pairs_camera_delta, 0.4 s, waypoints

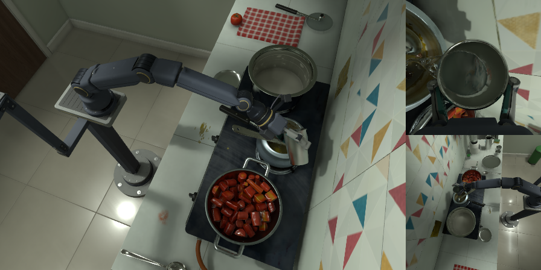R 299 30 859, 79 57 24, 29 0 -96, 64. Camera 1093, -6 -45 -89

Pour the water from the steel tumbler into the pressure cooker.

position x=+3 y=-1 z=+3 rotation rx=-7.6 ry=-3.8 rz=-2.3 grip=-10
